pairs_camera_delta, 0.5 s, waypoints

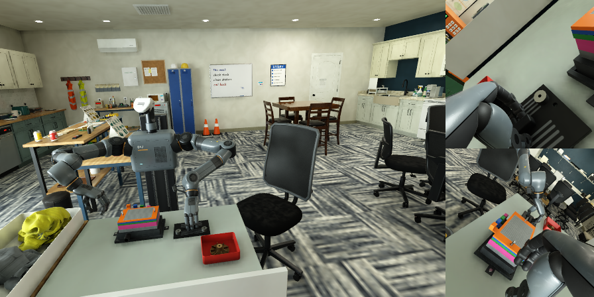R -560 272 1044, 2 96 29, 99 -6 14, 37, tips 17 20 123, 26 73 125, 6 74 125, -15 74 121. L -156 370 1124, 4 96 27, -10 -27 96, 19, tips 17 -27 124, 25 -65 125, 6 -61 125, -14 -63 121. Base. Camera 1491, -4 -96 -28

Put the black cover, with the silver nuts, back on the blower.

R: position x=+0 y=+0 z=+0 thumb thumb_x=+0 thumb_y=+0 thumb_z=+0 index index_x=+0 index_y=+0 index_z=+0 middle middle_x=+0 middle_y=+0 middle_z=+0 ring ring_x=+0 ring_y=+0 ring_z=+0 | L: position x=+0 y=+1 z=+0 grip=-8 thumb thumb_x=+0 thumb_y=-5 thumb_z=+0 index index_x=+0 index_y=+7 index_z=+0 middle middle_x=+0 middle_y=+2 middle_z=-1 ring ring_x=+0 ring_y=+8 ring_z=+0 | base forward=+0 left=+0 turn_left=+0.0
